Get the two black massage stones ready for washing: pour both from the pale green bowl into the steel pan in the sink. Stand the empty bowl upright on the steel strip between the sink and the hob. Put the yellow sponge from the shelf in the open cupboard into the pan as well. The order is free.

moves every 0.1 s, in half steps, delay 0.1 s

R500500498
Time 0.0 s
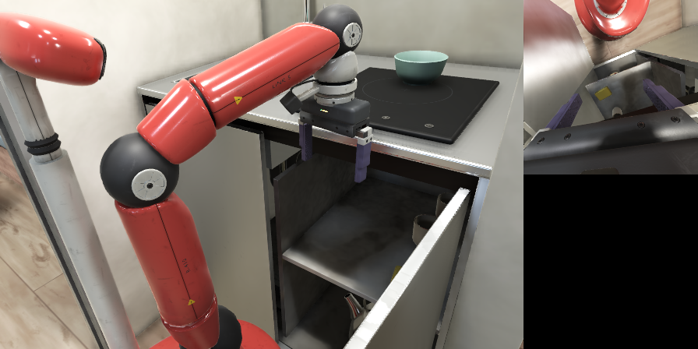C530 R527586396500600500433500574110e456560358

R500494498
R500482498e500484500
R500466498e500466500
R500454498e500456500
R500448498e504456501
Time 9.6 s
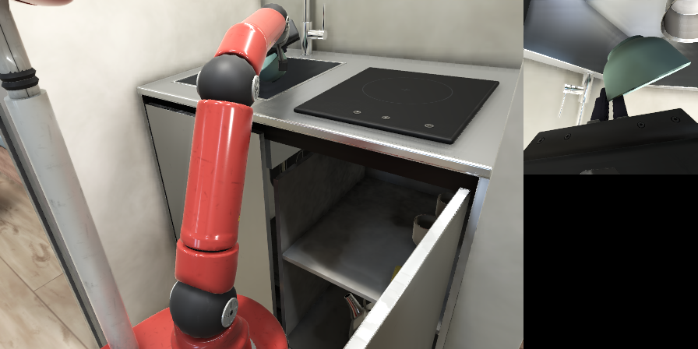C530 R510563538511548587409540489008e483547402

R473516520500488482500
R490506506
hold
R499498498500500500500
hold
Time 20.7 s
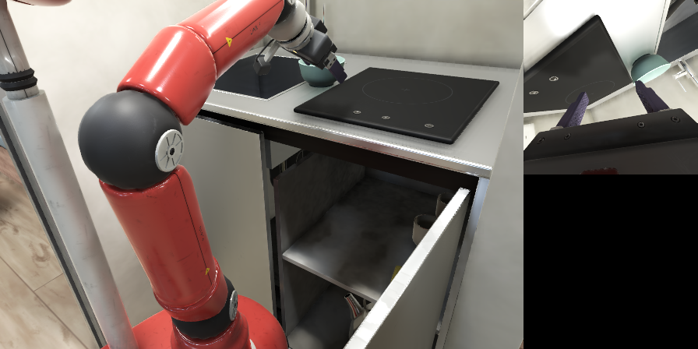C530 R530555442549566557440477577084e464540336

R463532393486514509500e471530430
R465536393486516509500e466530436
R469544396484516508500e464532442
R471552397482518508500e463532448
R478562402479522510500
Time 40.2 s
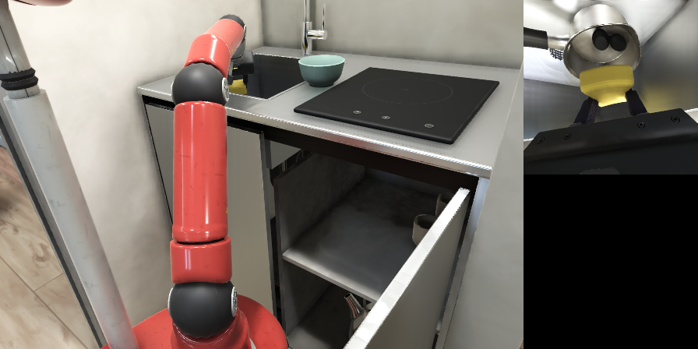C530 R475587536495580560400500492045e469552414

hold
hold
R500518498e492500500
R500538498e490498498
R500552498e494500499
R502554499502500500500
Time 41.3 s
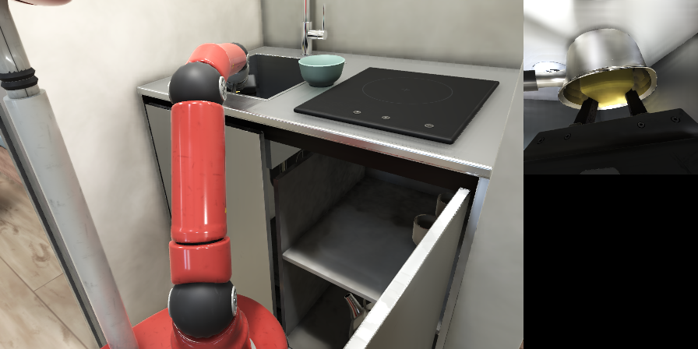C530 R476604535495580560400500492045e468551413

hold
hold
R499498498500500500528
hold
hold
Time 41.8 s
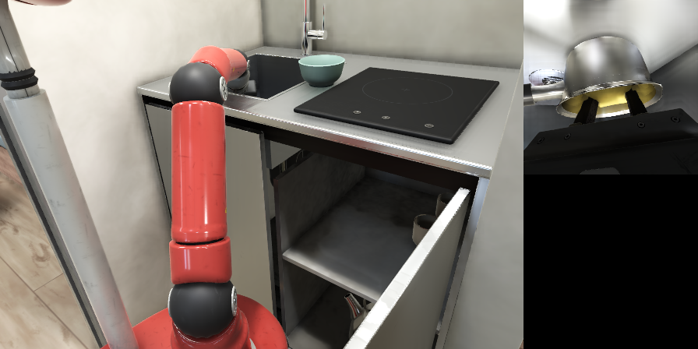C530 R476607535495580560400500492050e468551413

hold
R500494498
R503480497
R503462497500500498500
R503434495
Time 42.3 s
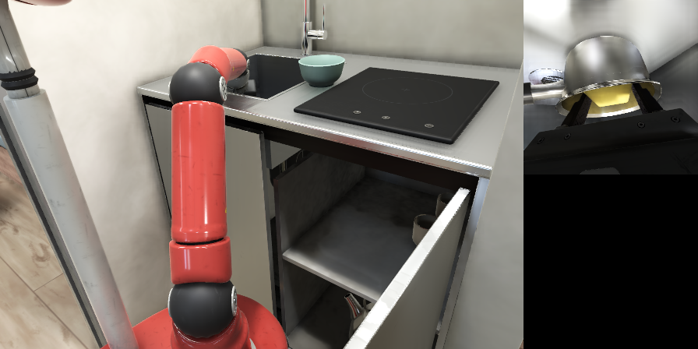C530 R476606535495580560400500492073e468551413

R500412490
R502400476504500501500
R503400462506500501500
R505400454508500502500
R503404451508500500500
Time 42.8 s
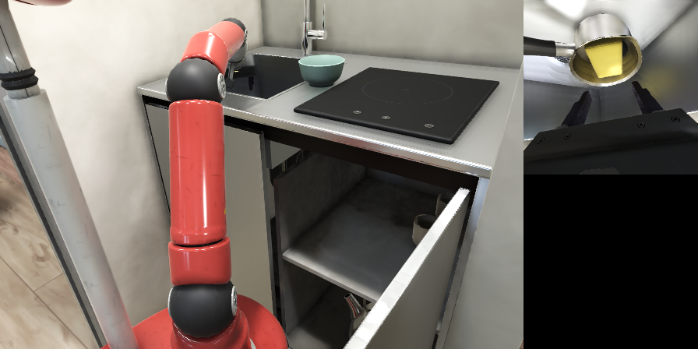C530 R476585531495578562400500492073e469548408

R503408453508500500500
R504416456508500500500
R504434466506500501500
R504454476504500501500
R501476488
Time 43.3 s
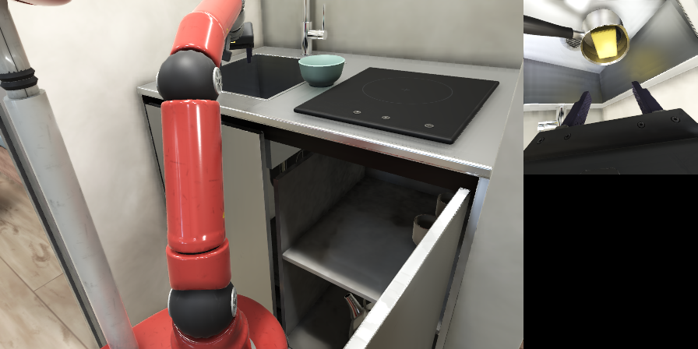C530 R477562520495574567400500492073e469543397

hold
hold
hold
hold
hold
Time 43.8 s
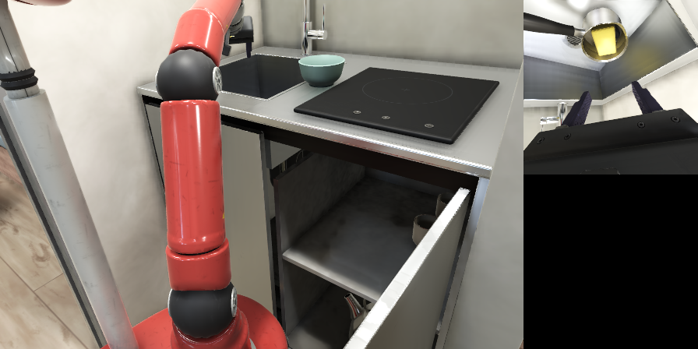C530 R477560519495573568400500492073e469542396

hold
hold
hold
hold
hold
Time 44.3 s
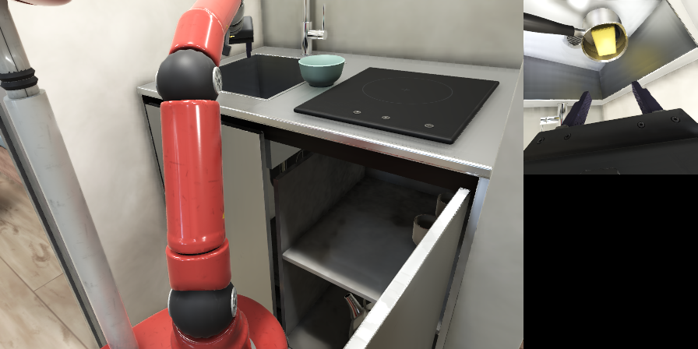C530 R477560519495573568400500492073e469542396

done
